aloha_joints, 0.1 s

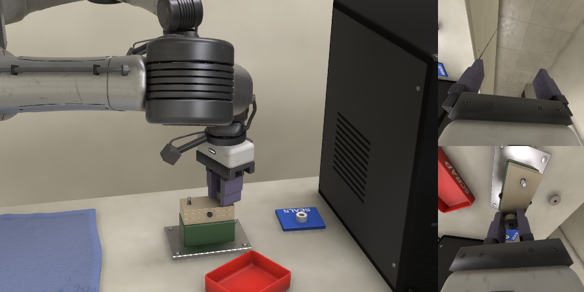R joints 102 36 -118 113 91 -67 50, 467 -152 93, 0 0 -100, -42 91 0, 24. L joints 90 45 -92 118 89 -88 74, 450 174 161, 0 0 -100, 0 100 0, 94. Torso joints 388. Camera 223 -1149 650, 21 89 -42, 97 -22 1
[1.563, 0.787, -1.598, 2.067, 1.549, -1.543, 1.283, 1.00, 1.772, 0.627, -2.066, 1.968, 1.580, -1.162, 0.868, 0.26, 0.388]

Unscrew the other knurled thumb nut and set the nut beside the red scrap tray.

[1.565, 0.787, -1.597, 2.067, 1.551, -1.545, 1.283, 1.00, 1.770, 0.630, -2.059, 1.969, 1.581, -1.168, 0.387, 0.20, 0.387]
